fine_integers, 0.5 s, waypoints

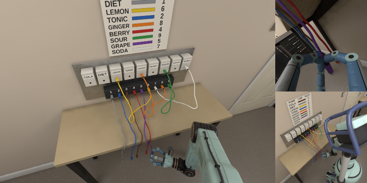R 342 13 601, 57 82 -1, 35 -26 -90, 0, tips 0 0 131, 11 9 131, -8 5 131. Base. Camera 53 187 1515, 69 -20 -69, -28 -96 0
34249,1344,60112,-16399,1303,-8192,4,0,-41,13103,1096,889,13076,-837,456,13067,0,0,0

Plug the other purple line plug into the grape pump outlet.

28793,-4407,66798,-19112,2552,-6783,1389,0,1638,11587,-1189,-619,10951,1356,-745,10864,1,-1,-2
